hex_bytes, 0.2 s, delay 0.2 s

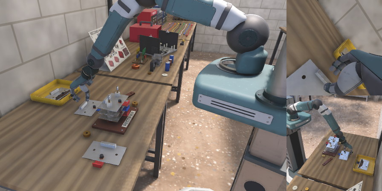R -294 504 853, 10 99 12, -98 7 18, 33, tips 15 23 124, 24 71 125, 6 71 125. Base. Camera 552, 1 49 87, 100 -2 0

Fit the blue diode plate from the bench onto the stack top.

80D80282780681280AA8D800800800800800800800800800800800800
